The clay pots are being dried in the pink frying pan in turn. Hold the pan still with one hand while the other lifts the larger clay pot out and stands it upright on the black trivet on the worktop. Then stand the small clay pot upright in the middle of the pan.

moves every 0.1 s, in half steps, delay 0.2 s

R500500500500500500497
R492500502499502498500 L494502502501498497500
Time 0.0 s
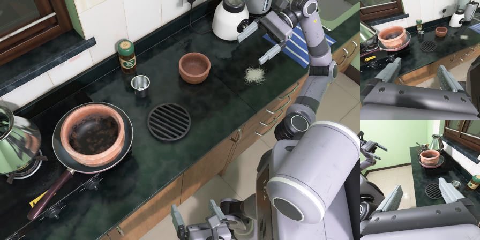C560 R562698428424540449442494581094e640736441 L516716310471550581595522521094e523747225

R480502504499504496480 L486506502504496494500
R459504509498506494500 L473512507511494490500
R435508513495510491486 L457516510518490484495
R417510517494512487500 L445520512520486479500
R411512517493514485500 L439522514522484478493
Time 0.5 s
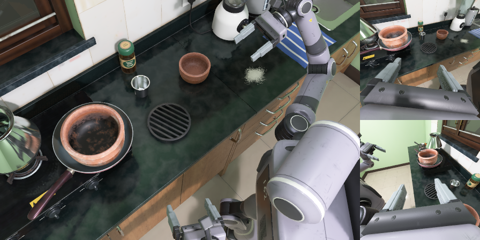C560 R556698429424542451444497583061e638735442 L513718311470547583596516525094e524750225

R409512513493516485500 L437522514524484477500
R408512509493516485500 L437524514526484477500
R405514506494516487500 L437524512525484475500
R406516503494516487500 L437524512524484475496
R410516500496516487500 L437522512524482477500
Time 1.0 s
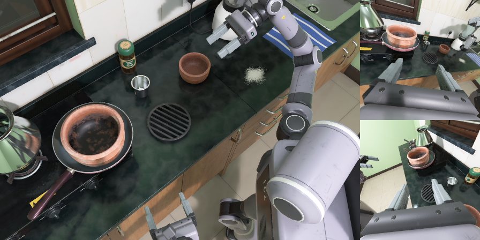C560 R535701432424549457455508589060e624728448 L498723315468537587592492538087e527762226

R410518496496516487500 L435524513524482477500e511538526
R409520492496516487500e381526503 L434524511524484477500e510536530
R408520488496516487500 L434524511524484475496
R411520485496516487500 L436524510524484477500
R413524480496516487500 L436524510524482477500
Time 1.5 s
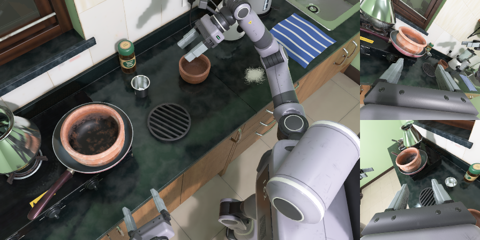C560 R508707431426557466471518594060e596732452 L480730318461524589580461546079e530772232

R415524477498518488500 L436524510524482477500
R415526473498518488500 L436524510524484475496
R417528470498516488500 L436524510524484475500
R418528468498516488500 L434524511526482477500
R421528465500516487500 L434524511524482477500
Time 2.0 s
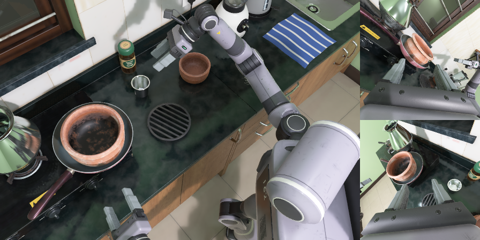C560 R487712426428565474486523596060e572733446 L465736321453516587564438546075e531777240

R422530462501516489500 L435526508524484477495
R425532457501518489500 L435524508524484477500
R426532455501518489500 L435526508525484475500
R429530452503516489500 L435524508524482475500
R433532448503516491500 L435526508524482477496
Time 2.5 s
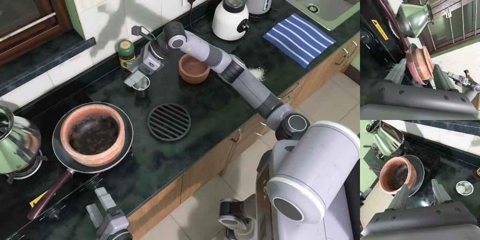C560 R465721415434574485505524597060e554730436 L446744325442508581539415536070e531779250

R438532447504516492500 L435524508524484477500
R441530448504516492500 L439524507522484478500
R452524457504514492500 L451518505517486482500
R467516471503510495500 L465514503513490487500
R483508487 L480504502
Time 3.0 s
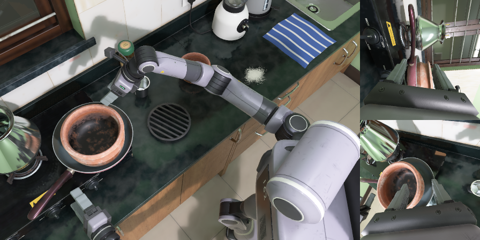C560 R449729403439579495519521596060e540727421 L431750327433505574518404522066e529775260

R494504494 L494502502503498497500
R499502498 L500500500
L500500500500500500500
hold
hold
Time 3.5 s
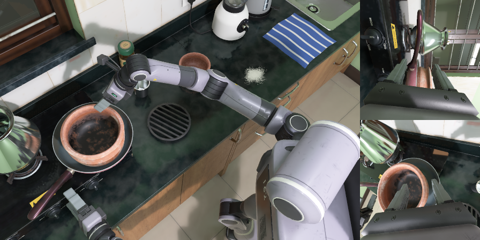C560 R445731398440580499524519595060e537725415 L427752327430505571511402517066e528773263

R500502500 L498500501
R497508499 L490502503500496500500
R493518498 L480504509497492499500
R487536498 L463508516497486497500
R482548497 L447510519496480495500
R480554496 L444512521496478495500
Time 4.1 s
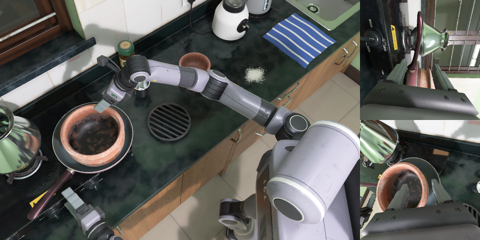C560 R444733398440580499524519595060e537726415 L424752328428505570510402518066e527771264

R482552495 L447510519494478496500
R484546497 L458508514496478495500
R487538500 L468506511497480497500
R492528501 L477506507497484497500
R496520499 L485504505497488497500
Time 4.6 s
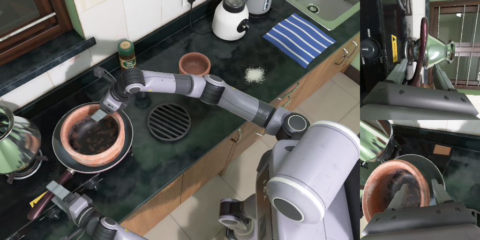C560 R440746397441580499524519595060e536733414 L412755333417510555503403523066e523756274

R498510501
hold
hold
L499500498500500500460
L500500500500500500460
